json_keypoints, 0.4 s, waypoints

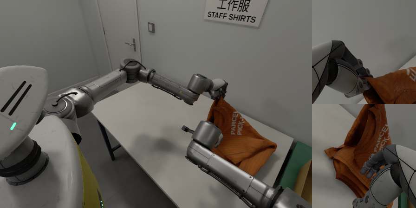R 604 -12 187, 0 0 -100, 97 26 0, 54, tips 13 16 134, 24 86 136, 6 86 135, -11 86 131. L 848 148 288, 43 1 -90, -90 -1 -43, 0, tips 17 -43 134, 26 -55 136, 7 -52 136, -11 -51 131. Base. Camera 193 -257 792, 39 67 -63, 86 -51 -2
{"right": {"points": [604.4, -11.5, 306.6, 568.6, -21.1, 186.6, 639.6, -2.0, 186.5], "thumb": [12.9, 16.0, 134.2], "index": [24.4, 85.9, 135.7], "middle": [6.4, 85.6, 135.3], "ring": [-11.0, 86.4, 130.9]}, "left": {"points": [796.1, 146.9, 396.4, 838.8, 147.6, 283.9, 856.9, 147.7, 292.5], "thumb": [17.3, -42.8, 134.1], "index": [26.0, -54.7, 135.9], "middle": [7.0, -52.4, 136.0], "ring": [-11.4, -51.3, 131.4]}, "base": [0.0, 0.0, 0.000]}

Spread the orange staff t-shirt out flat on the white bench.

{"right": {"points": [626.1, 58.0, 291.7, 591.0, 49.6, 171.6, 661.8, 68.1, 171.8], "thumb": [13.1, 16.0, 134.3], "index": [24.4, 86.1, 135.7], "middle": [6.4, 85.6, 134.5], "ring": [-11.0, 86.2, 130.9]}, "left": {"points": [836.0, 153.4, 423.5, 872.3, 153.3, 308.6, 890.9, 153.5, 316.3], "thumb": [22.2, -82.5, 112.2], "index": [18.3, -29.2, 122.8], "middle": [5.0, -39.2, 128.4], "ring": [-11.4, -52.1, 131.4]}, "base": [-0.2, 0.0, 0.000]}
